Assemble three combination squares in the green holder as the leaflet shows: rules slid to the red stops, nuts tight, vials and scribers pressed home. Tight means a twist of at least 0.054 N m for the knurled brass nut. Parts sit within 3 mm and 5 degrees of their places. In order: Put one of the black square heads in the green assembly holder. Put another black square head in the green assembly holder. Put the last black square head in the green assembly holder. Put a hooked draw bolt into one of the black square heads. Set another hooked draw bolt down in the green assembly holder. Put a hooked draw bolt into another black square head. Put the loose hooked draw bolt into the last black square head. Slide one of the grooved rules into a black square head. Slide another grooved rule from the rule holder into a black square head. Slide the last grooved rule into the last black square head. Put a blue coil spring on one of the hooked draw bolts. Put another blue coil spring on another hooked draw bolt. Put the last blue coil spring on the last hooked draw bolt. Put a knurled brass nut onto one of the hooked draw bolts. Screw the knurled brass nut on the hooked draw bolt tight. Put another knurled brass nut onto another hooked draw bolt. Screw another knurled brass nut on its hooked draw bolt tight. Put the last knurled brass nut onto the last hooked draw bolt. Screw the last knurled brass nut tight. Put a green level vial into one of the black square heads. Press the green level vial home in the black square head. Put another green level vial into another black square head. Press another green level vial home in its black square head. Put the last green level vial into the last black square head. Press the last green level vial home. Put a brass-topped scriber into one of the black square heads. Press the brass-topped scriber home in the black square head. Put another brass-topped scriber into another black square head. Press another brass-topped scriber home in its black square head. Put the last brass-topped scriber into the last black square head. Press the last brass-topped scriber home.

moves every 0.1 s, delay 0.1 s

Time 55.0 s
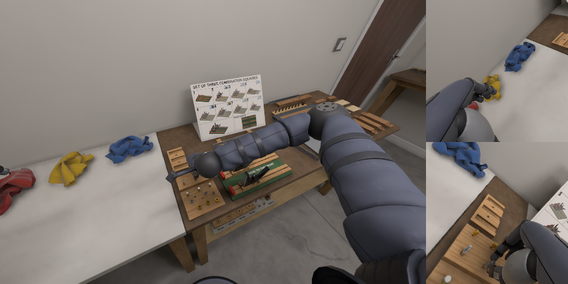C542 R483630343497600506459493591000t515536624i516555626m506544574r490540566l479539559e571557329 L392568287500600500524500403096t515512623i521394624m504394625r487393622l472396602e366555198

Rt501504499i501495498m500500499r500500499l500500499
R501495500m500500497r500500497l501500497
R500484500t501506498i501494498e501487500 Le501500500
R508472503i500495499m500500497r500500497
R523466507499500502500m500500497r500501498l500501498
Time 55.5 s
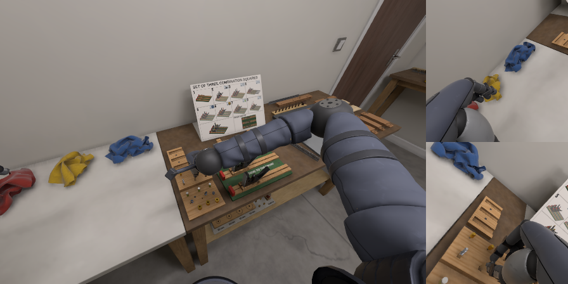C542 R483626343497600507459493591000t515537624i517554626m506544571r490540563l479539557e571555329 L392568287500600500523500403096t515512623i521394624m504394625r487393622l472396602e366555197

R537465512498500503500
R545467515498499504500e556482476
R547470515498499504500e556485471
R547473515498500504500e552491468
R548476516498500503500e547496466
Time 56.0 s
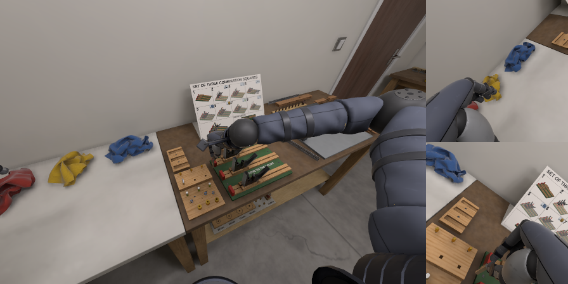C542 R504607350490599504459493591000t515537624i516554626m506544569r490541562l479540555e595545319 L392567287500600500523500403096t515512623i521394624m504394625r487393622l472396602e366555198

R549480517498500503500e544501464
R551488517498500504500e539506463
R552498518498499504500e534510464
R543514515498499503500e524513473
R526531509499500502500e511513487
